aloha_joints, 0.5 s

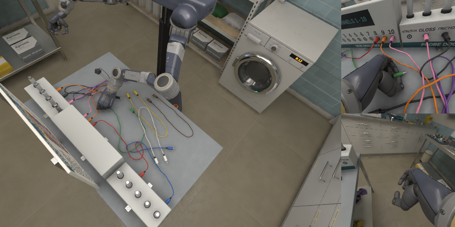R joints 100 57 -76 114 55 -71 47, 440 -399 130, 24 34 -91, 82 -57 0, 10, tips 17 29 106, 18 65 108, 6 44 74, -10 40 66, -22 39 60. L joints 27 77 -116 96 25 -63 134, 537 56 -4, 21 -36 -91, -87 -49 0, 3, tips 18 -32 106, 18 -58 107, 6 -44 74, -10 -40 66, -21 -39 59. Torso joints 580. Base. Camera 739 669 982, -40 -26 -88, -68 72 10
[0.477, 1.347, -2.020, 1.671, 0.434, -1.104, 2.345, 0.04, 0.018, -0.032, 0.106, 0.018, -0.058, 0.107, 0.006, -0.044, 0.074, -0.010, -0.040, 0.066, -0.021, -0.039, 0.059, 1.739, 0.989, -1.324, 1.984, 0.968, -1.237, 0.820, 0.11, 0.017, 0.029, 0.106, 0.018, 0.065, 0.108, 0.006, 0.044, 0.074, -0.010, 0.040, 0.066, -0.022, 0.039, 0.060, 0.580, 0.000, 0.000, 0.000]

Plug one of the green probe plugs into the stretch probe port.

[0.478, 1.359, -2.003, 1.688, 0.455, -1.127, 2.338, 0.00, 0.018, -0.045, 0.100, 0.021, -0.046, 0.101, 0.006, -0.044, 0.069, -0.010, -0.040, 0.061, -0.021, -0.040, 0.054, 1.740, 0.989, -1.324, 1.985, 0.968, -1.237, 0.819, 0.11, 0.017, 0.029, 0.106, 0.018, 0.065, 0.108, 0.006, 0.044, 0.074, -0.010, 0.040, 0.066, -0.021, 0.039, 0.060, 0.580, 0.000, 0.000, 0.000]
